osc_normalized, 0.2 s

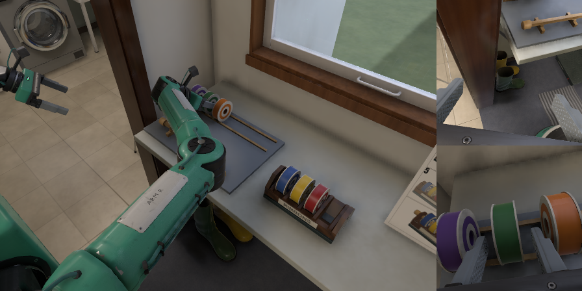R 798 147 68, 77 -5 -64, -6 -100 0, 54. L 428 397 185, 63 -36 -68, -50 -87 0, 110. Camera 168 -473 741, 52 47 -71, 64 -76 -3

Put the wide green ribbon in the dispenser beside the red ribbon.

[0.001, 0.002, -0.002, 0.006, 0.001, 0.000, 0.66, 0.000, 0.000, 0.000, 0.000, 0.000, 0.000, -1.00]
